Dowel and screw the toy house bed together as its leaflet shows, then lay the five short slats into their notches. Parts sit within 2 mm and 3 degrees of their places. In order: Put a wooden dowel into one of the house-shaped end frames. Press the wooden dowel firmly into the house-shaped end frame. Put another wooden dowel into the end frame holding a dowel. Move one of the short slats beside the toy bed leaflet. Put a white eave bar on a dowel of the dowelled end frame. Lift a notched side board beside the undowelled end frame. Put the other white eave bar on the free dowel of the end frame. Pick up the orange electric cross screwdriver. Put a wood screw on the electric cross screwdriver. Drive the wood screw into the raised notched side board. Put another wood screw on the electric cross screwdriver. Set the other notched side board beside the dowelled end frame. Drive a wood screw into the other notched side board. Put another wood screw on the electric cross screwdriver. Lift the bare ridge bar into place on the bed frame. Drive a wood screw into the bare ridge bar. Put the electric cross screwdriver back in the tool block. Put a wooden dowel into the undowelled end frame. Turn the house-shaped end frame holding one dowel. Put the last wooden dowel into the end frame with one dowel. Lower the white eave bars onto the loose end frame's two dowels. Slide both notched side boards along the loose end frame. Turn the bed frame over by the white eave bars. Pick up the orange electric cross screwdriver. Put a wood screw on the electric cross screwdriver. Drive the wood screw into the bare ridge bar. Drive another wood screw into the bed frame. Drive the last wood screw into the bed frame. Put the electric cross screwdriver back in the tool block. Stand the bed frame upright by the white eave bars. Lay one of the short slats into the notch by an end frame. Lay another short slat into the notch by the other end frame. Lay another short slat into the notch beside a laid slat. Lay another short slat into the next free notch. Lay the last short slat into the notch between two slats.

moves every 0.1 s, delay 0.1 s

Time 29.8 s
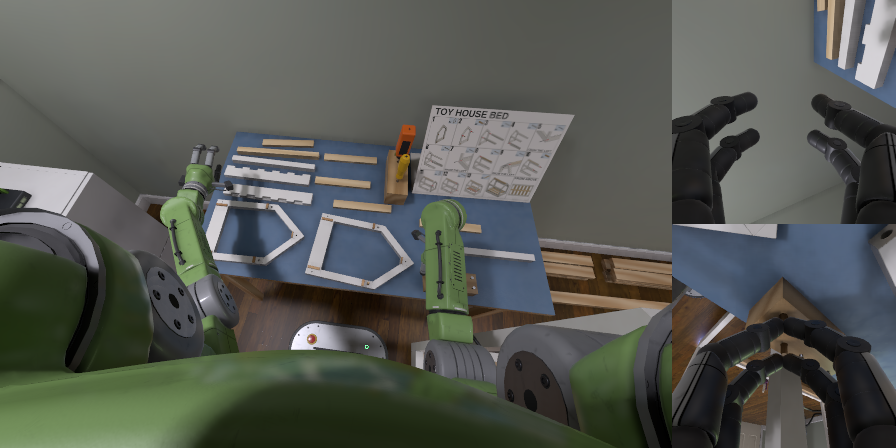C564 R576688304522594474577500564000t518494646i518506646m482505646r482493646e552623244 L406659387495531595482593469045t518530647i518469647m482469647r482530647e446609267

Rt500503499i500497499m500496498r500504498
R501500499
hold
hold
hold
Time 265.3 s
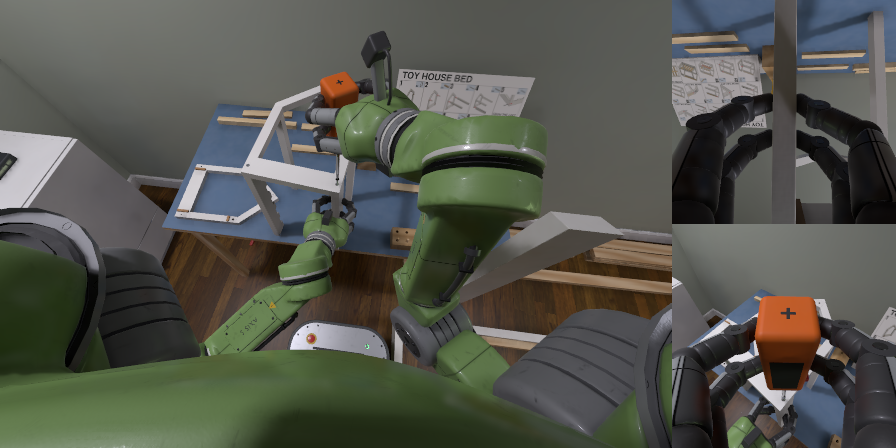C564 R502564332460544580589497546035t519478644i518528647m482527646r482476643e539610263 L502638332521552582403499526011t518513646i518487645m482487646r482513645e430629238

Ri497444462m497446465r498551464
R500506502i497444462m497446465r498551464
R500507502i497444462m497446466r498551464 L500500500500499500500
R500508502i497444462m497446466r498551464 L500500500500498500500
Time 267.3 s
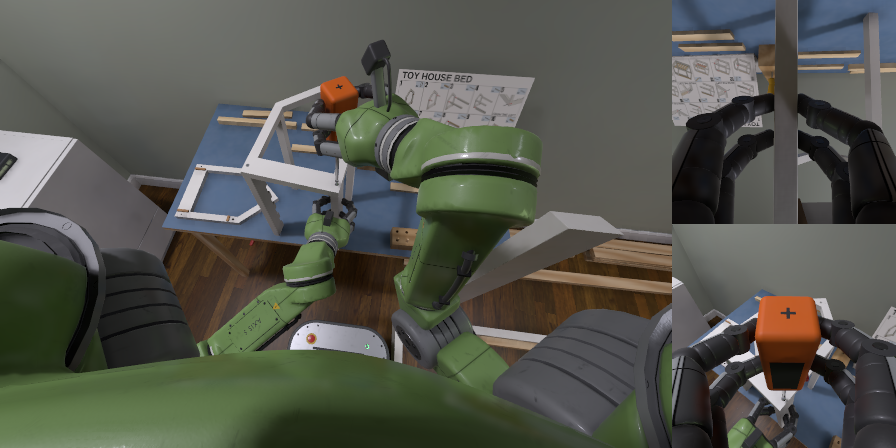C564 R502566332460544580589497546034t519478644i518528647m482527646r482476643e539612262 L502638332519552583403499522010t518514646i518487645m482487645r482513645e430630240

hold
hold
L500500501
R500511504 L500500501499498500500
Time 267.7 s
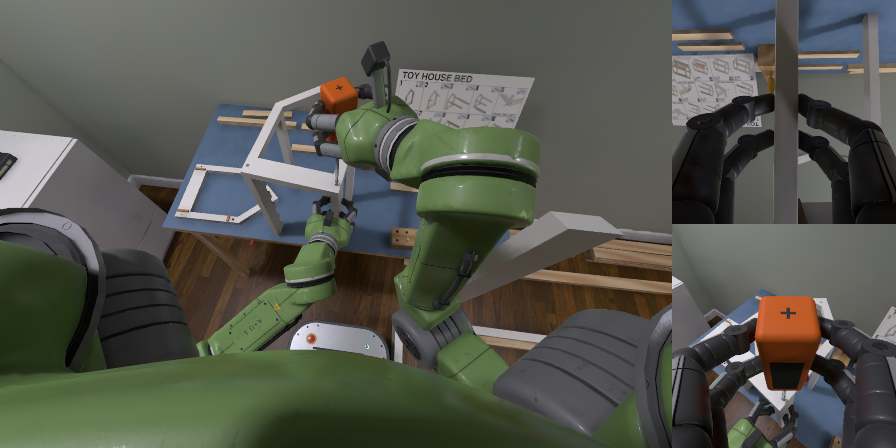C564 R502566332459544580588497546034t519478644i518528647m482527646r482476643e540612262 L502638332518552583402499522010t518514646i518488645m482487645r482513645e430630240

hold
R500509504
R500508504e498503501 L500501500
R500506503e497502501 Lt501462474i499549458m499551456r499450458
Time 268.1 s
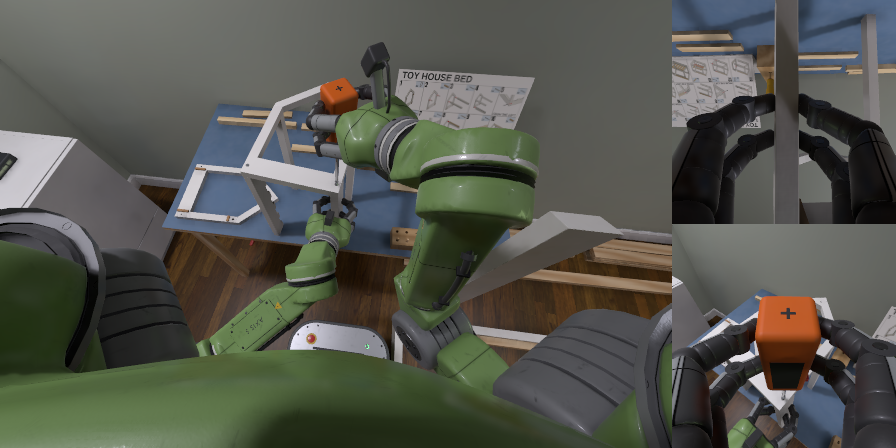C564 R502566332460544580588497546034t519478644i518528647m482527646r482476643e540612262 L502638332517553583402499521010t518514646i518488645m482487645r482513646e431630240

R500504502e498501500 L500500499
Re499501499
hold
R501504501
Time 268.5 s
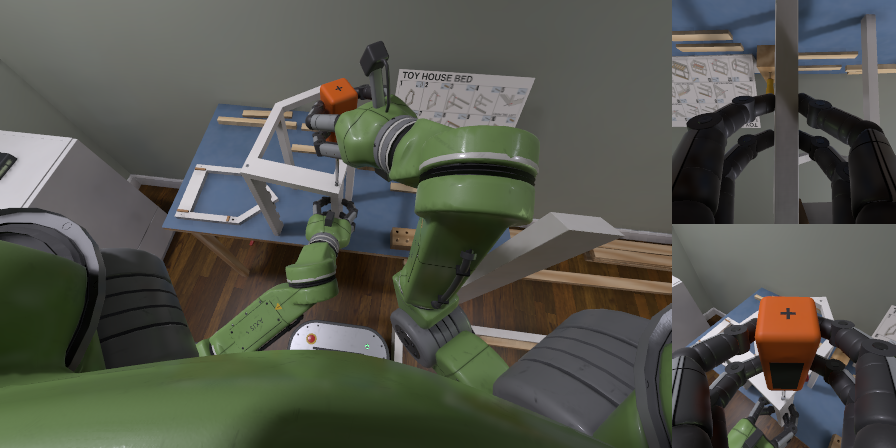C564 R502566332460545580589497546035t519478644i518528647m482527646r482476643e539612262 L502638332517553583402499521011t519514646i518488645m482487645r482513646e431630240

L500501499500499499500
hold
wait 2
L500500500
hold
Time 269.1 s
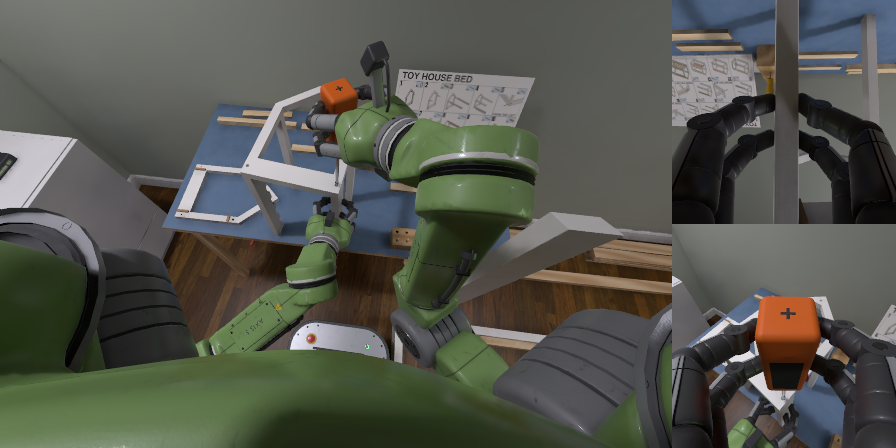C564 R502566332460545580589497546035t519478644i518528647m482527646r482476643e539612262 L502638332517552583402499521011t519514646i518488645m482487645r482513646e430630240

R500504502 Li499549459m499550457r499450457
hold
hold
R500504501 L500500500
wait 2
R500505502 L500500500500498499500
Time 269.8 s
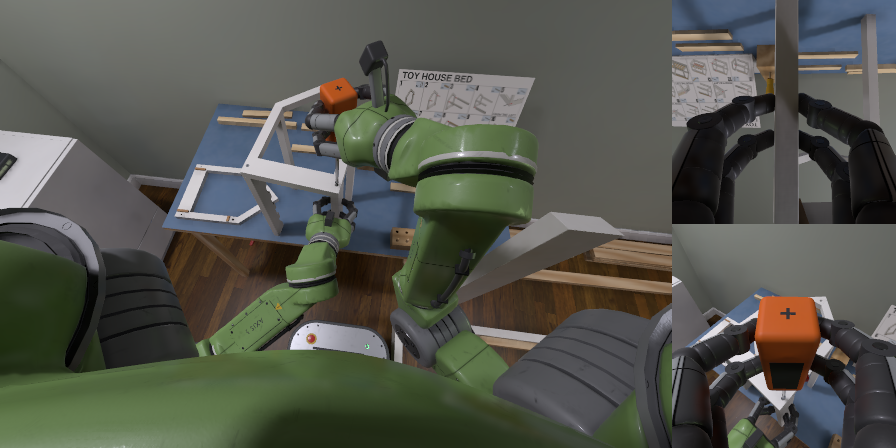C564 R502566332460545580589497546035t519478644i518528647m482527646r482476643e539612262 L502638332517552583402499521011t519514646i518488645m482487645r482513646e431630240

R500506502 L500500501500497499500
R500508502
R501509502 L500500501500497499500
R500510503
